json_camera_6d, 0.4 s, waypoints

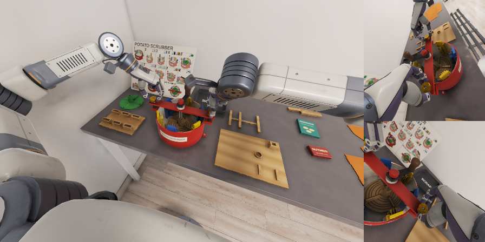R 115 -37 473, 0 68 73, 11 -72 68, 24, tips 17 28 124, 23 67 125, 5 66 124, -9 41 59, -21 40 54. L -126 -101 531, -1 69 73, -100 4 -5, 24, tips 14 -28 124, 24 -66 125, 6 -66 124, -10 -41 58, -21 -40 52. Base. Camera 478, 0 -69 -73
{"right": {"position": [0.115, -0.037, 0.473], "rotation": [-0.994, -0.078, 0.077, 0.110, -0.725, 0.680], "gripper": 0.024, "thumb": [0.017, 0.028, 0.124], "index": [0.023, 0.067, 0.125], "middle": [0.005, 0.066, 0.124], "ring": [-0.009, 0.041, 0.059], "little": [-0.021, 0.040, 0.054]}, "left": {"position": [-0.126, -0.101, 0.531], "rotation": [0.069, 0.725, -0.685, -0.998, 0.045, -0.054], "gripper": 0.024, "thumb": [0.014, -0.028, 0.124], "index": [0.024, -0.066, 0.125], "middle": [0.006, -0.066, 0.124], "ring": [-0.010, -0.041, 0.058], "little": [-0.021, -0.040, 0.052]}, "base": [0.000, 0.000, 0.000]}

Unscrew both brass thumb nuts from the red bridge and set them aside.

{"right": {"position": [0.116, -0.038, 0.473], "rotation": [-0.786, 0.449, -0.424, -0.618, -0.574, 0.537], "gripper": 0.009, "thumb": [0.018, 0.053, 0.115], "index": [0.022, 0.055, 0.121], "middle": [0.005, 0.053, 0.119], "ring": [-0.010, 0.042, 0.056], "little": [-0.021, 0.041, 0.052]}, "left": {"position": [-0.125, -0.101, 0.531], "rotation": [0.747, 0.489, -0.450, -0.664, 0.540, -0.517], "gripper": 0.009, "thumb": [0.018, -0.053, 0.115], "index": [0.022, -0.057, 0.122], "middle": [0.006, -0.056, 0.120], "ring": [-0.010, -0.042, 0.056], "little": [-0.021, -0.041, 0.052]}, "base": [0.000, 0.001, 0.001]}
